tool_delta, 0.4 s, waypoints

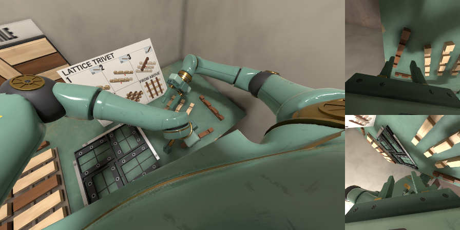R -21 429 313, -54 43 -72, 65 76 -3, 46. L 81 481 180, 35 91 20, -54 2 84, 42. Base. Camera 567, 0 86 50, 100 0 0

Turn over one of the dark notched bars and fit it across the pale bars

R504486498517502487500 L511490546501498509500
